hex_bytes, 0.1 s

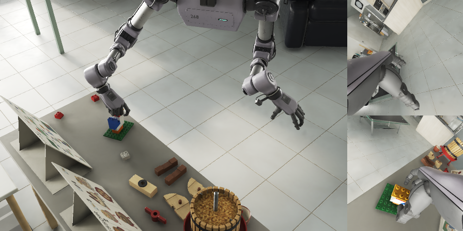R -317 1119 1342, -11 99 11, 83 15 -54, 36, tips 15 12 114, 24 82 115, 5 43 74, -11 40 66, -27 37 59. L 429 1101 1222, 13 98 15, -83 3 55, 96, tips 15 12 123, 26 -105 124, 5 -106 125, -16 -106 122, -40 -102 103. Base. Camera 1212, -3 65 76, 100 5 0

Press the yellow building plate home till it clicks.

80F8287BC7AC7BF7B89FF800800800800800800800800800800800800800800800800800800800800800000800800800800800800800800800800800800800800800800800800
